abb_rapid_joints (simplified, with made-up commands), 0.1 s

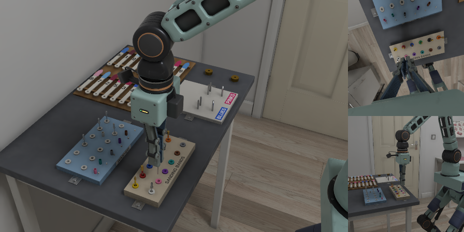R joints -3 16 -2 112 0 51 11, 459 11 95, 1 0 -100, -16 -99 0, 3. Torso joints 236. Base. Camera 272 603 686, 19 -77 -61, -96 -26 2
MoveAbsJ [-2.9,16.2,-1.5,112.4,0.4,51.0,10.6], v10, fine, tool0;
g_MoveTo 3.3;
Set_torso [236.3];
Set_base [0.0,0.0,0.0];

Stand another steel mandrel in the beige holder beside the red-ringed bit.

MoveAbsJ [-2.9,17.1,-1.4,113.6,0.5,49.3,10.7], v100, fine, tool0;
g_MoveTo 0.0;
